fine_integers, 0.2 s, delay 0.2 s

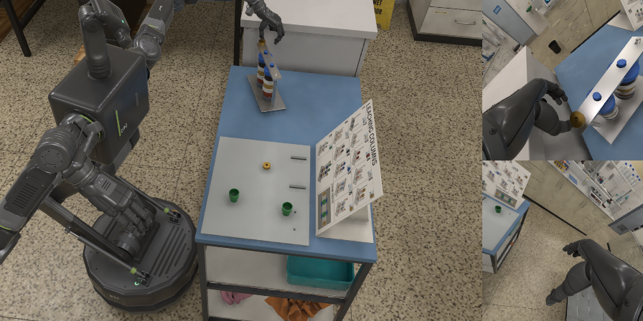R 301 -398 428, 0 0 -100, 100 0 0, 96, tips 15 -12 123, 21 106 124, 4 106 125, -13 107 122, -28 104 102. L 343 721 199, 0 -1 -100, -98 -18 0, 40, tips 12 -16 125, 24 -71 125, 6 -71 125, -10 -40 66, -21 -39 59. Base. Camera 708 -855 1283, -18 63 -76, 95 32 3
30096,-39758,42769,22202,22186,-58,9600,1496,-1205,12306,2112,10566,12424,395,10633,12532,-1254,10669,12163,-2815,10436,10223,34331,72096,19894,24112,-20082,68,4039,1248,-1565,12477,2399,-7093,12528,575,-7113,12495,-979,-4031,6551,-2142,-3947,5920,0,0,0

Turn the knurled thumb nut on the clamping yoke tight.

30158,-39841,42721,22211,22196,-49,9600,1492,-1200,12307,2112,10562,12425,393,10631,12533,-1256,10665,12164,-2816,10434,10224,35201,69000,19908,24121,-20093,38,3242,1414,-2385,12374,2398,-7035,12524,573,-7119,12491,-984,-4076,6502,-2117,-3945,5894,26,18,-10
